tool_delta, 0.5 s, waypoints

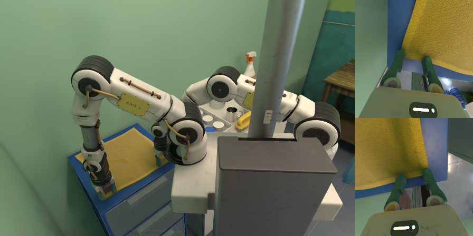R -105 727 692, -5 100 5, 80 1 60, 36. L -315 729 534, -4 100 5, 78 0 63, 36. Camera 748, -4 59 81, 100 6 0

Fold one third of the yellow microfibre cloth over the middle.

R500501502 L501501502
